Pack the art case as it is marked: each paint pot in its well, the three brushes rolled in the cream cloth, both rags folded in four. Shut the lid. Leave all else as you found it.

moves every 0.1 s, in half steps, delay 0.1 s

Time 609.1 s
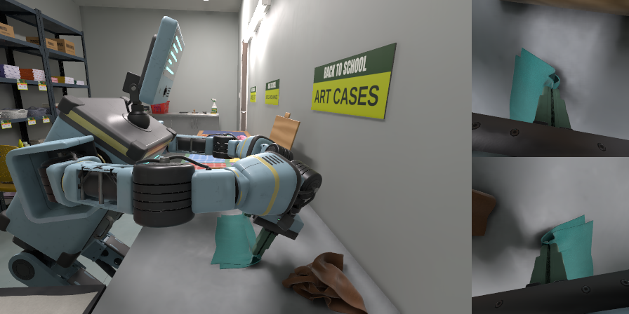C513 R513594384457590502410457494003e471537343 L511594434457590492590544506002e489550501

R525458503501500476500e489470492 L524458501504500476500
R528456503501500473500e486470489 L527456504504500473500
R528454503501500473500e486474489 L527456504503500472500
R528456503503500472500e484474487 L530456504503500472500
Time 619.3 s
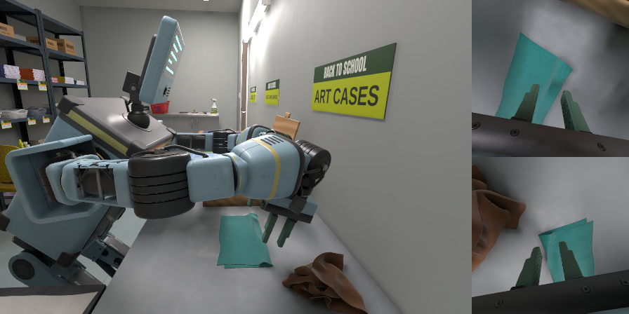C513 R521583380470595503405470494029e470534343 L518586432473596488592529526036e489546500

R507474473500500486500 L491488486504470484500
R507478473500500489500e481482482 L493492485503468489500
R508484472501500490500 L493496482504468493500
R511488469501500493500 L490500482506466497500
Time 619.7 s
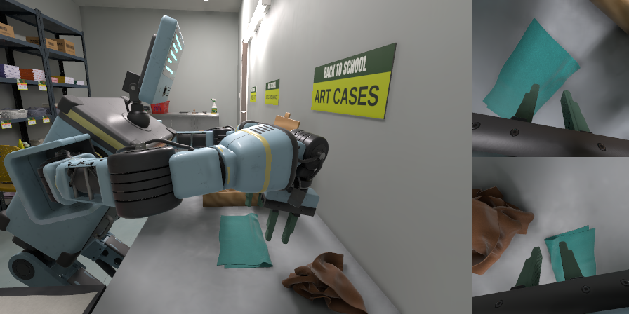C513 R523578373480598504402480494029e465530337 L516583428487598487584517551036e489543503

R511492466500500494500 L487504479504466499500
R512490467500500494500 L488504480504466499500
R512490467500500494500 L488504480503466500500
R512492467500500494500 L487504479503466500500
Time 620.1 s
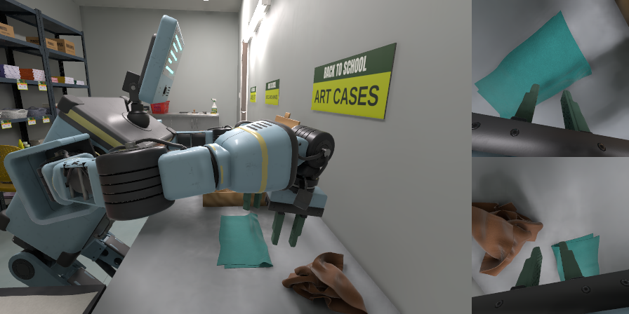C513 R526576367484599504401484493029e463530335 L513584424491599488570515569036e489543502

R512492467501500493500 L488506480504466499500
R512490467500500492500 L490506482506466500500
R512490467499500493500 L488504480504466501500
R512490467500500494500 L488504480504466499500
